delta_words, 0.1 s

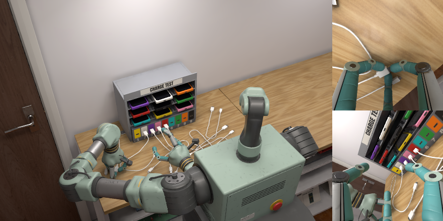R -45 1115 1088, -54 1 84, 0 100 -1, 92, tips 0 -55 147, 46 27 146, -47 27 147. L -261 1247 1030, 0 100 0, -7 0 -100, 16, tips 0 15 131, 15 -7 132, -15 -7 132. Base. Camera 1253, -2 66 75, 100 3 0

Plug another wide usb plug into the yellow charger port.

R right 0 close 17t500504500i489494500m510494500 L right 6 up 32 away 4 cw 6 close 15t500498499i490503495m510502494 B500500500
